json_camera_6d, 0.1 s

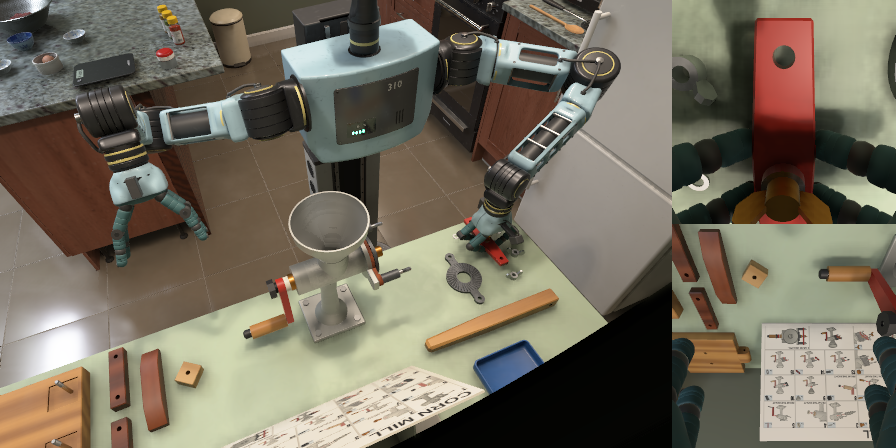R -292 31 707, 23 91 35, 92 -32 22, 112, tips 19 -66 131, 19 66 131, -19 66 131, -19 -66 131. L 361 52 1029, 4 65 76, -93 31 -21, 25, tips 19 21 108, 19 -21 109, -19 -21 109, -19 21 108. Base. Camera 832, -5 -65 -76
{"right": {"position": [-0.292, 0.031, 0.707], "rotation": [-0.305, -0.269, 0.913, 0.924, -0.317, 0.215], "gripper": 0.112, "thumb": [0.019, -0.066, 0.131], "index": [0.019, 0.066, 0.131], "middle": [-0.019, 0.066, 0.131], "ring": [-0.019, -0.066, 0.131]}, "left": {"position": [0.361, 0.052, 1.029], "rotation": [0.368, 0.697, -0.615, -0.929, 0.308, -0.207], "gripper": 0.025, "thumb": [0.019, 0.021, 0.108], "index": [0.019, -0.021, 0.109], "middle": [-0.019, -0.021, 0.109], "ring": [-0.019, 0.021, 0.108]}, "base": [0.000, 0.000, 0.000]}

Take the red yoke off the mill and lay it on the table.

{"right": {"position": [-0.292, 0.031, 0.707], "rotation": [-0.305, -0.269, 0.913, 0.923, -0.318, 0.215], "gripper": 0.112, "thumb": [0.019, -0.066, 0.131], "index": [0.019, 0.066, 0.131], "middle": [-0.019, 0.066, 0.131], "ring": [-0.019, -0.066, 0.131]}, "left": {"position": [0.362, 0.056, 1.035], "rotation": [0.367, 0.694, -0.619, -0.929, 0.308, -0.205], "gripper": 0.012, "thumb": [0.019, 0.020, 0.107], "index": [0.019, -0.020, 0.108], "middle": [-0.019, -0.020, 0.108], "ring": [-0.019, 0.020, 0.107]}, "base": [0.000, 0.000, 0.000]}
